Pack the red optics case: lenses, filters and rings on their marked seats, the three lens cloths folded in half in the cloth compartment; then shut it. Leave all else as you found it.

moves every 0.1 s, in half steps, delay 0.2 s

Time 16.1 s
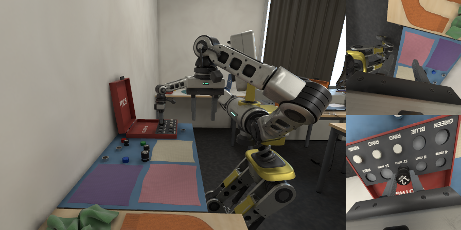C516 R480601554500600500496500400034e545533584 L524545395500600500400500504049e579524362

R500514500
R500510500
hold
R500502500
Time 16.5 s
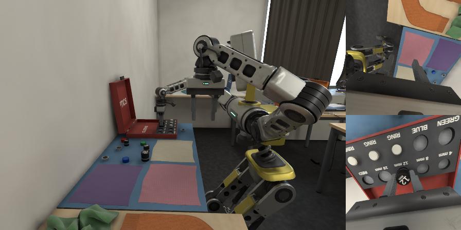C516 R480604554500600500496500400034e544535584 L524545395500600500400500504049e579524362

hold
hold
R500502500500500500513
hold
hold
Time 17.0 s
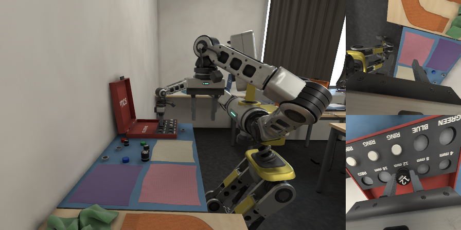C516 R480605554500600500496500400035e544535584 L524545395500600500400500504049e579524362

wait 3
R500490500
R500478500
R500460500
R500446498
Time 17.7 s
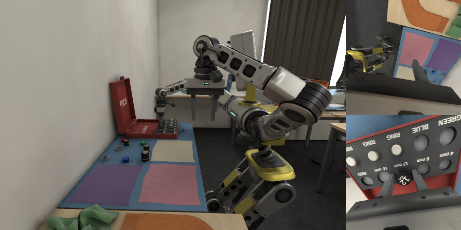C516 R480605554500600500496500400047e544535584 L524545395500600500400500504049e579524362

R502442488
R507448473500502500500
R511466451500504500500
R517486430500506500500
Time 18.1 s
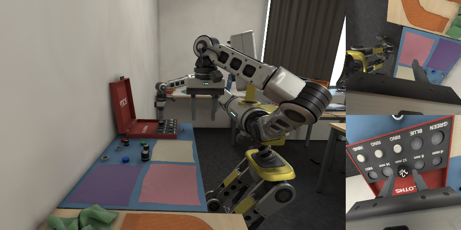C516 R480594553500600500496500400047e546531583 L524545395500600500400500504049e579524362

R518498420500508498500
R519498418500508498500e483488469
R521498418500508500500
R521500418500508500500e481498472
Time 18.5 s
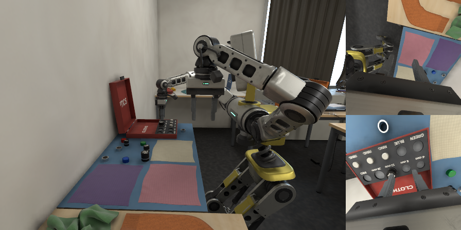C516 R483590540500600500492500400047e544526577 L524545395500600500400500504049e579524362

R519498418500508500500e467526482
R518500420498506500500e452564494
R516500434498506500500e449586499
R511500461e465568500
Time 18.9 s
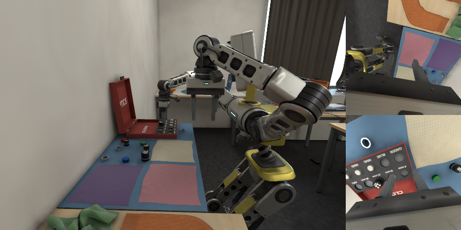C516 R487589522500600501486501401047e539527572 L524545395500600500400500504049e579524362

R505498485e486530500
hold
R500500498
hold
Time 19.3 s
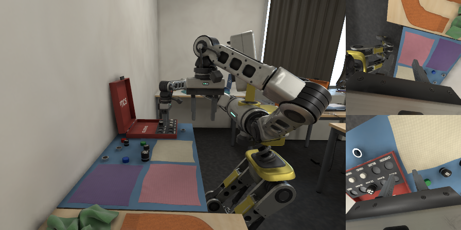C516 R490589513500600500483500401047e531540571 L524545395500600500400500504049e579524362

hold
B503500503
B514500514
L498500500 B529501530
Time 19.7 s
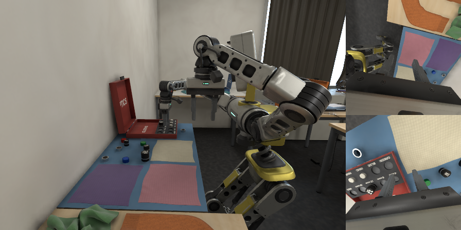C516 R490589512500600500483500401047e531540571 L524545395500600500400500504049e579524362

L496502497500498498500 B543502544
R496502497500500500500 B549502549
B545502545
B533501534
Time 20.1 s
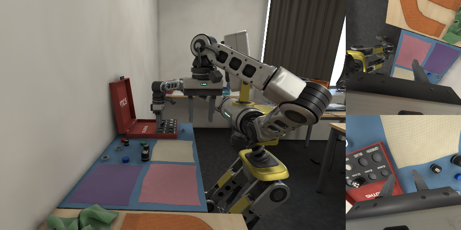C516 R477589503500600500491500400047e514540565 L521545389500600500400500496049e578524360

B516500517
R504498503 L502498502
hold
hold
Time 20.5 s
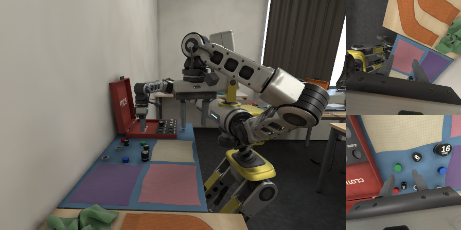C516 R459589489500600500502500400047e490539554 L515546379500600500401500485049e575524357

hold
L500500500
hold
hold
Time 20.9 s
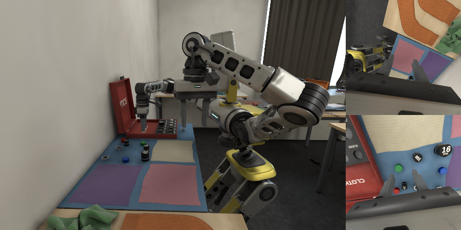C516 R461589490500600500501500400047e491539555 L516545380500600500401500485049e575524357

hold
R500494500 L500494500
R500482500e500482500 L500482500e500482500
R500466500e500466500 L500468500e500466500
R500454500e500456500 L500456500e500456500
R500448500e502452498 L500446500e497452504
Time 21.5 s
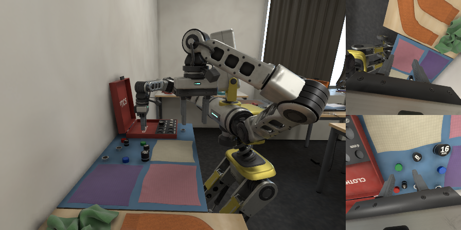C516 R460586490500600500501500400047e491538555 L515542380500600500401500485049e575522357

R500450500e502454498 L500450500e497454504
R500460500e500460500 L500460500e500460500
R500460500e500460500 L500462500e500460498
R500460500e500458500 L500460500e500458498
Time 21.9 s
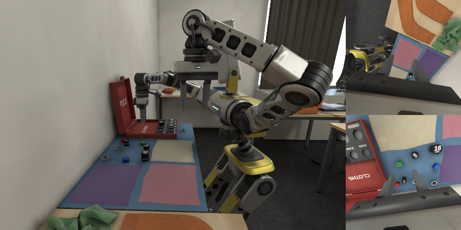C516 R460576490500600500501500400047e492528555 L516532380500600500401500485049e575513358

R500458500e500458500 L500458500e500458500
R500460500e500460500 L500458500e500460500
R500460500e500460500 L500460500e500460500
R500460500e500460500 L500460500e500460500
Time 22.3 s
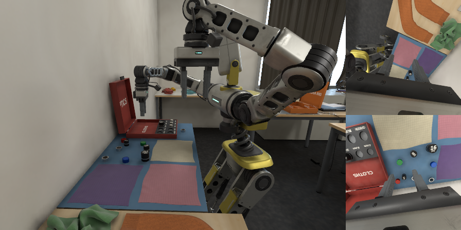C516 R460567490500600500501500400047e492519555 L515523380500600500401500485049e575504358

R500468500e500462502 L500466500e502462498
R500480500e498472502 L500480500e503472496
hold
hold
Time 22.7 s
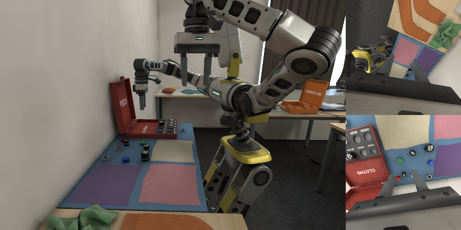C516 R460560490500600500501500400047e492511555 L516515380500600500401500485049e575495358

hold
hold
hold
R505500507
R512500514e511488516
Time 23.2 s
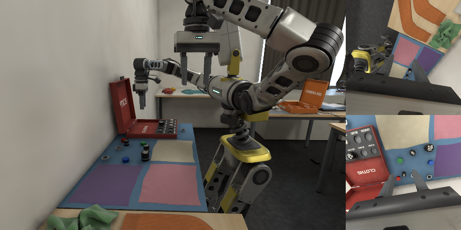C516 R460559490500600500501500400047e491509555 L515515380500600500401500485049e575494357

R523498529e523474529
R535496543500502500500e535466543
R545496553e545466553
R548498559500502500500e546480559
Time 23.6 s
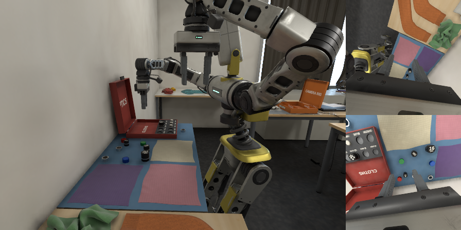C516 R463559493500600500501500400047e494507558 L515515380500600500401500485049e575494357

R550498562
R552496562500502498500e548500561
R552496562e555500559
R552498562
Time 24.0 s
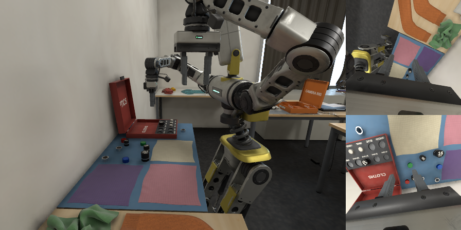C516 R473559505499600500500500400047e504503571 L515515380500600500401500485049e575494357

R552498562500502500500
R550496562
R550496562502502498500
R550498560502502498500
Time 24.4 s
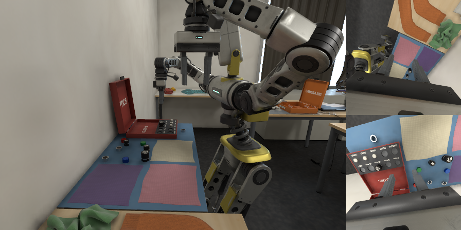C516 R484558518499600499499499400047e516506584 L515515380500600500401500485049e575494357

R545498555
R538498549500502498500
R528498536
R517498521
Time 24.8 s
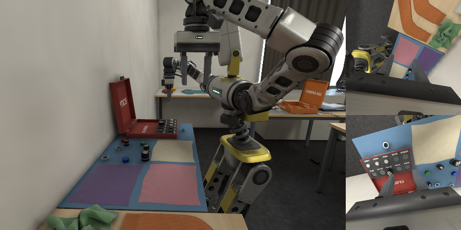C516 R495558531499600499497499400047e527515595 L516515380500600500401500485049e575494357

R506500509
R502500502
hold
hold
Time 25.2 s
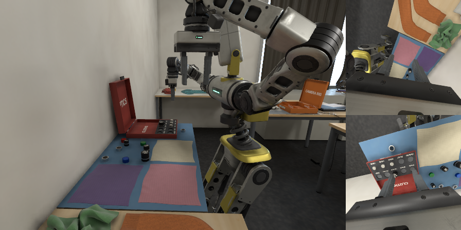C516 R499558536500600499497499400047e532521598 L515515380500600500401500485049e575494357

hold
R498500502500502500500
R495500505498506502500
R494502511498508502500
R491504515496510499500
R489504516494514499500
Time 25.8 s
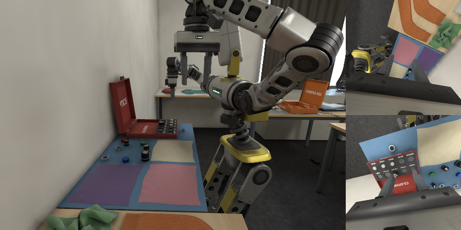C516 R499558536500600499495499400047e532521598 L515515380500600500401500485049e575494357

R487506518492516501500
R484510520490518500500e523526510
R484514522488520500500e523530508
R482516521488522498500
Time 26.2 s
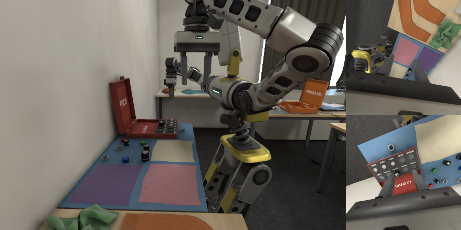C516 R497559540500600495485495401047e535526600 L515515380500600500401500485049e575494357

R482520521486522498500
R481526517485522495500e513554504 Le500500502
R478530510483520495500e504558499
R475534504481518495500e497564493
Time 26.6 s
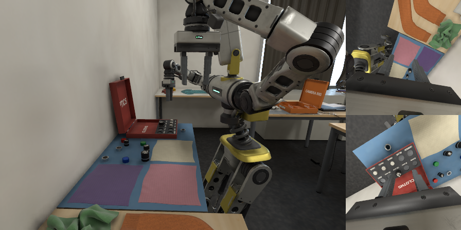C516 R493562544499599485470486406047e540533602 L515515380500600500401500485049e575494357

R474540495479516492500e496568491
R474542485479514492500e485568483
R470544472481510491500e477566480
R469544460483504491500e465564471
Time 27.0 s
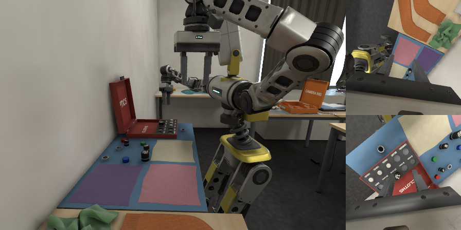C516 R488569546501596471457475414047e540547601 L515515380500600500401500485049e575494357

R469542448485500491500e456564464
R469538436487496492500e450554461
R471534426489492492500e443546453
R472530418493490495500e438538448
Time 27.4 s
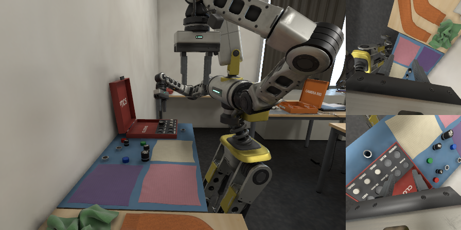C516 R481579538506591459451467419047e533560595 L515515380500600500401500485049e575494357

R473524412497486495500e433528443
R476518408500484498500e429514441
R480512407504482501500e430504439
R484508410508480503500e432494437
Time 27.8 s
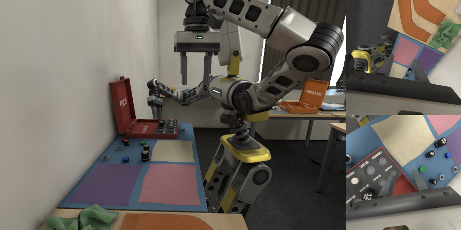C516 R475585520515588455456465417047e519569584 L515515380500600500401500485049e575494357

R487504414511480506500e434484437
R490502421515480509500e438476438
R491500427517482509500e444470439
R491498435518482511500e449464442
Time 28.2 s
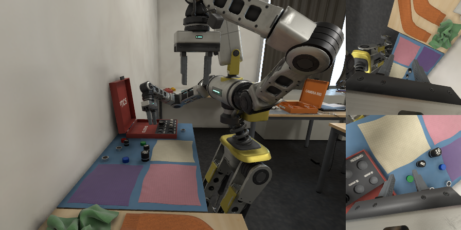C516 R471587501519591463469470410047e504568570 L515515380500600500401500485049e575494357

R492498444520484514500e457462446
R490496452520486516500e464464451
R489494461518488515500e469460456
R490496468516490515500e474462461
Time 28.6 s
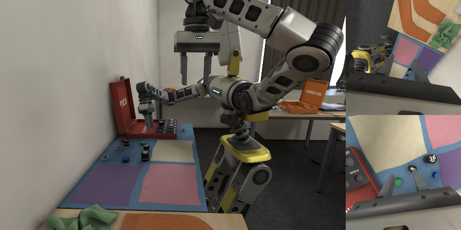C516 R469587487516596479483481403047e493560557 L515515380500600500401500485049e575494357

R490494474516492515500e480464466
R491496480514492513500e485470471
R492496486512494510500e488474476
R494496491509496508500e491480480 L500500500
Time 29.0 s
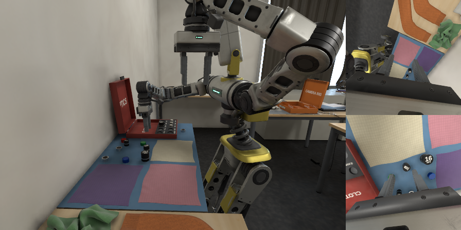C516 R467586479506600492492493401047e487552549 L515515380500600500401500485049e575494357

R497496493505498505500e496490489
R499498496
hold
hold
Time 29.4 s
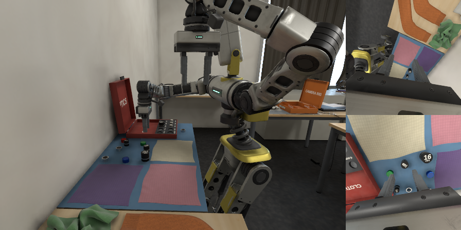C516 R465585477501600500496500400047e485548544 L515515380500600500401500485049e575494357

R498506500e499492504
R498514500e499492504
R498526498e499492504
R501540496
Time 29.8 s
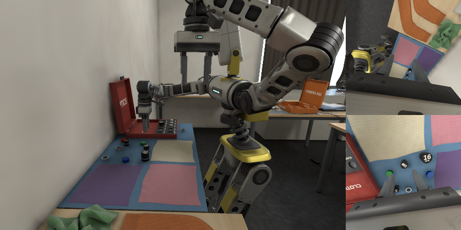C516 R465586477500600500496500400047e485547544 L516515380500600500401500485049e575494357

R499550496502498502500
R499558496
R498558498
R500558500
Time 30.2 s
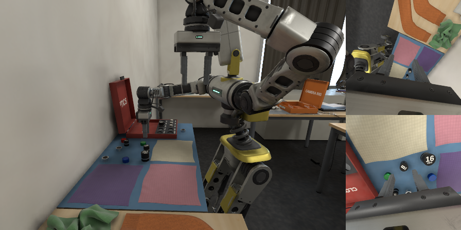C516 R465594476500600500496500400047e485548545 L516515380500600500401500485049e575494357

R500554500
R500546500
R500532498
R500518500
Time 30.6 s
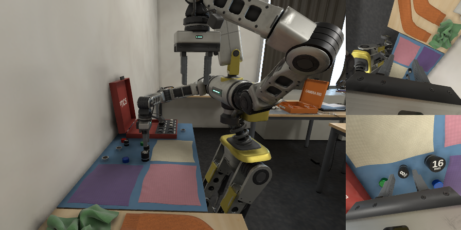C516 R465606476500600501497501400047e486554544 L516515380500600500401500485049e575494357

R500508500
hold
R500500500
hold
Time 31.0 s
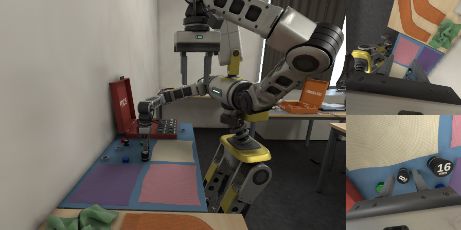C516 R465611476499600501497500400047e487556544 L516515380500600500401500485049e575494357

R500500500500500500494
hold
R500500500500500500494
hold
R500500500500500500494
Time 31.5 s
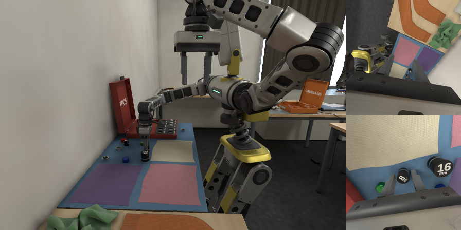C516 R465611476499600501497500400041e487556544 L515515380500600500401500485049e575494357

hold
R500500500500500500494
hold
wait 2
R500490500
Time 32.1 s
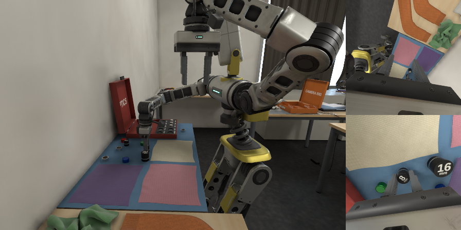C516 R465611476499600501497501400031e487556544 L515515380500600500401500485049e575494357

R500478500
R500458500
R502442502
R502432511
R504438523
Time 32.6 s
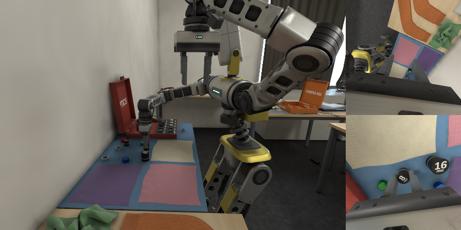C516 R465606476499600500497500400031e486554545 L515515380500600500401500485049e575494357

R509460550
R515484574
R519498587
R519500589
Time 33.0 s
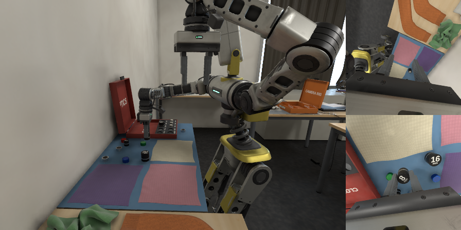C516 R466594481499600500497500400031e486548550 L515515380500600500401500485049e575494357

R519500589
R519502589
R519502589
R519500589
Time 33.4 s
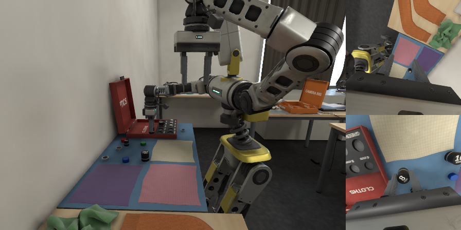C516 R470594500499600500497500400031e494548568 L515515380500600500401500485049e575494357

R519498589
R519500589
R519500589
R517500584
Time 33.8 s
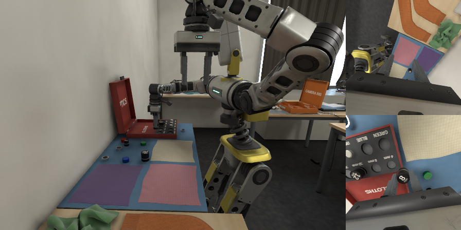C516 R474594519499600500497500400031e507545583 L515515380500600500401500485049e575494357

R516506572
R511514553
R505520529
R502520511
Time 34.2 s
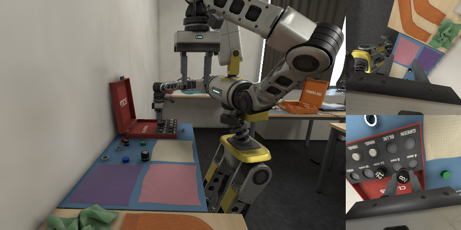C516 R478594537499600500497500400031e521541595 L516515380500600500401500485049e575494357

R502514502
hold
hold
hold
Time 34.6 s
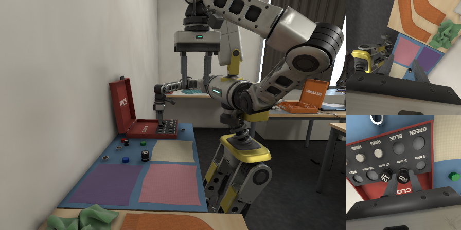C516 R479598541500600501497501400031e525541596 L515515380500600500401500485049e575494357

R498502498
R498504498
R500510498
R502514498
R502520498
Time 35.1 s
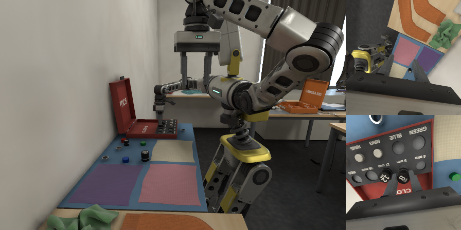C516 R479599540499600501497501400031e525541596 L515515380500600500401500485049e575494357

R502522500
R500520500
R500516500
R500512500
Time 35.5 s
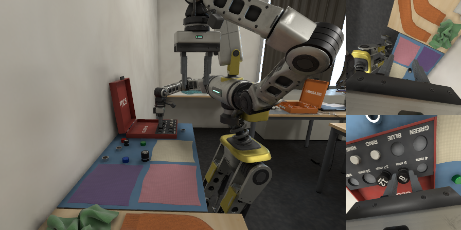C516 R479603540499600501497501400031e525542596 L515515380500600500401500485049e575494357

R500508500
hold
hold
R500502500498500500510
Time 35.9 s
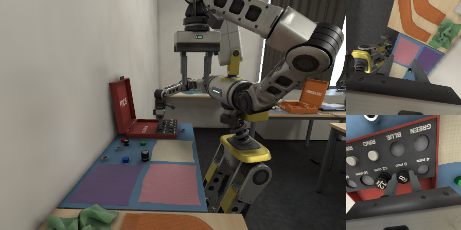C516 R479605540499600501497501400031e524543596 L516515380500600500401500485049e575494357

hold
hold
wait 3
R500492500
R500482500
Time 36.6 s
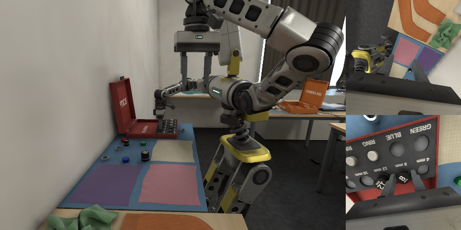C516 R479606540500600500497500400041e525543596 L516515380500600500401500485049e575494357

R500464500
R500454500
R500460500
R500476500
